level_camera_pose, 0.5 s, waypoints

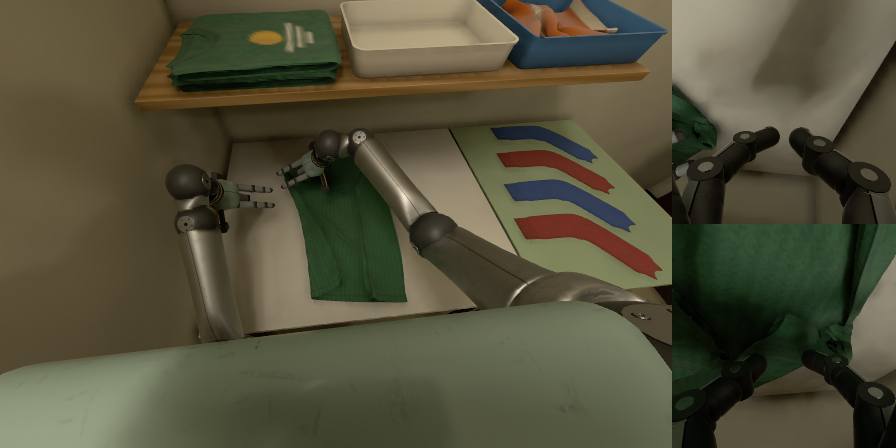R -92 604 570, -33 85 41, -88 -12 -45, 26, tips 0 -23 145, 23 102 130, 0 22 147, -23 101 130. L -293 561 415, -1 89 47, -99 4 -10, 7, tips 0 13 145, 23 -101 130, 0 -11 146, -23 -99 132. Base. Head -6 59. Camera 1412, 0 86 52, 100 0 0
R477651393467585541412488455026t500500500i500500500m500500500r500500500 L427640354499589547401504490007t500500500i500500500m500500500r500500500 B500500500 E500500

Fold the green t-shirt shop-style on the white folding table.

R475652396472588539409489460026i500500499m500499499r500501499 L427640354499588547401504490007i500498499r500497497
